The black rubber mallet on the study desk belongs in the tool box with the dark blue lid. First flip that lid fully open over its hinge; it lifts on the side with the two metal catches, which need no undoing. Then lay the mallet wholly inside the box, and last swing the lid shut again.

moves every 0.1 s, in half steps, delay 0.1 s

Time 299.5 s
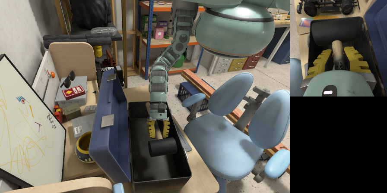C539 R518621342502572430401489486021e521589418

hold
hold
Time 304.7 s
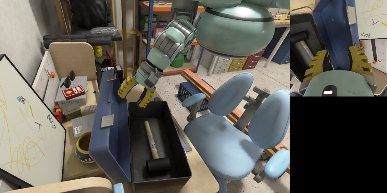C539 R491574344447583481416446498045e533546388

R429502561513494506500
R422522528507496493500
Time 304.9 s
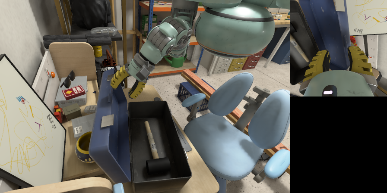C539 R483573351443581485419442493045e530549390

R431540503504498487500
R452548494502500490500
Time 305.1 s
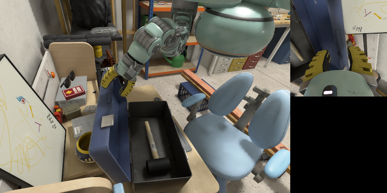C539 R475576353446583487417445491045e524549392

R474556496
R486560498498500498500
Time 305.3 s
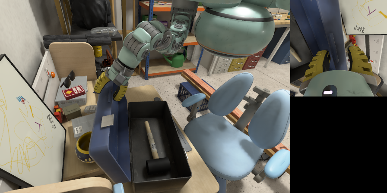C539 R471581352449585487415448490045e518548392

R490550498
R498530500
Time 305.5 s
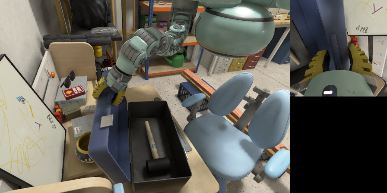C539 R468586352448585487416447491047e517550393

R508526499
R514524500
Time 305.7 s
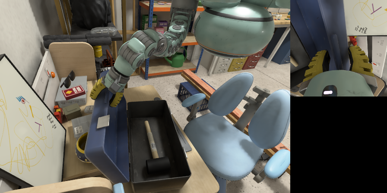C539 R467586352447584486416446491047e516552393

R514522500501500494508
hold
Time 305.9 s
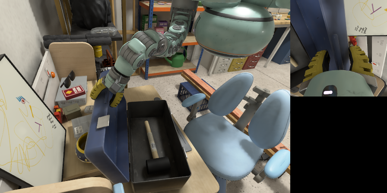C539 R467587352447584486417446491048e517552393

hold
R510514500504498490510
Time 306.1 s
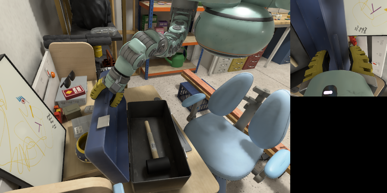C539 R467587352447584486416446492048e517552393

R510508500504496487506
R502496498
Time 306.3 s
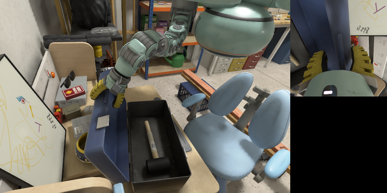C539 R469588352450585488415448490059e517551393

R498496500
R500504498
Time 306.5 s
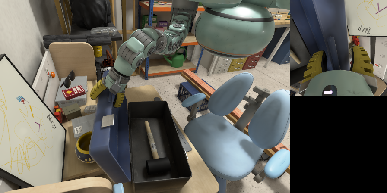C539 R468587352452587488414450489059e515549393

R504516499
R504522501
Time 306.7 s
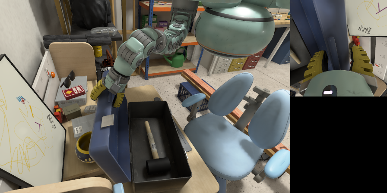C539 R468588352452587487414451489056e515549393

R506526501
R510524502
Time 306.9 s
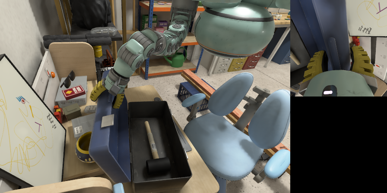C539 R468589352451586487414450489056e515550393

R512520500503500496506
hold
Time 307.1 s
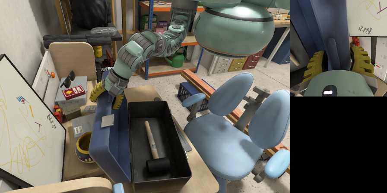C539 R467590352451586487414449490056e515552393

hold
hold
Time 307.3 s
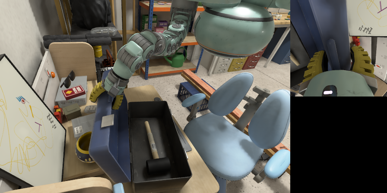C539 R467590352451586487414450490055e515551393

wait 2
R538500502500500502500e533518499
R564484503499500508500e556532503
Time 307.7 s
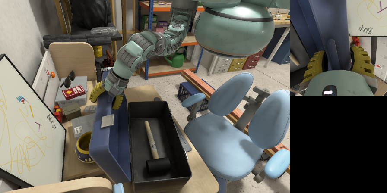C539 R467590352451586487414450490055e515551393

R585482502498500512500
R589488503500500512510
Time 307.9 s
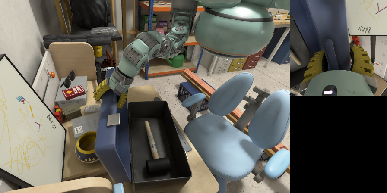C539 R473587353448584486416447491055e521554393

R593494501497498518500
R595500500496498524508
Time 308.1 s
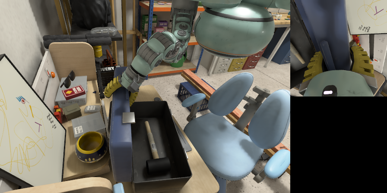C539 R482585353444582486419443491054e528559394

R595506500493494527500
R593508499489492529506
